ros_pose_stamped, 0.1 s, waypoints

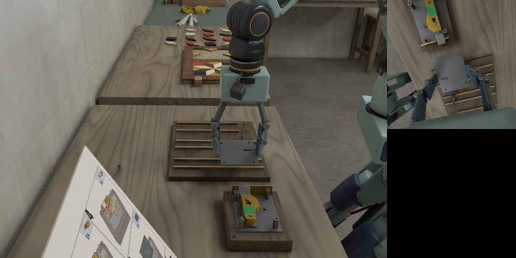R 428 291 94, 1 -1 -100, 98 21 1, 83. Base. Camera 376 1044 520, 18 -87 -46, -98 -21 1
pose: {position: {x: 0.4285, y: 0.2911, z: 0.0944}, orientation: {x: 0.627, y: 0.779, z: 0.000, w: 0.005}}
gripper: {position: 0.0827}
base: {forward: 0.0000, left: 0.0000, turn_left: 0.000}

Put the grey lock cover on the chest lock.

pose: {position: {x: 0.3977, y: 0.3868, z: 0.0944}, orientation: {x: 0.625, y: 0.781, z: 0.003, w: 0.001}}
gripper: {position: 0.0740}
